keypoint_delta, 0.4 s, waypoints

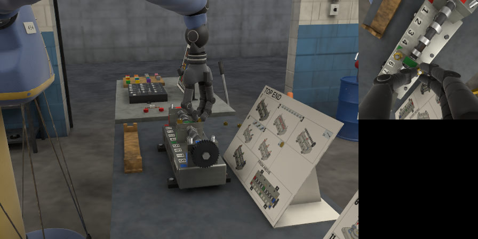R 57 334 1050, 1 100 0, 74 -1 67, 3, tips 0 -13 175, 15 12 178, -15 12 178. Base. Camera 513, -1 31 95, 100 2 0

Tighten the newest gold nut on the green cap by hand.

R499500502498500517501500484t500506498i500496498m500495498 B500500500
